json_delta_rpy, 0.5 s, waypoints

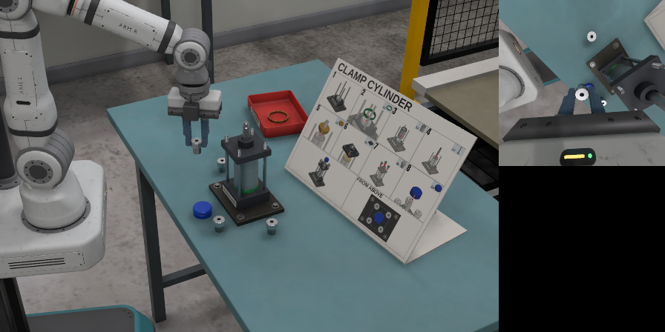R 406 -62 156, 0 -1 -100, 96 -29 0, 25. Camera 336 -1386 1027, 12 81 -58, 99 -14 0

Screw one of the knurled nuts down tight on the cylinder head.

{"arm": {"position": {"x": 57.0, "y": -10.5, "z": 61.2}, "rotation": {"roll": 0.0, "pitch": 0.0, "yaw": 63.1}, "grip": 0.12}}
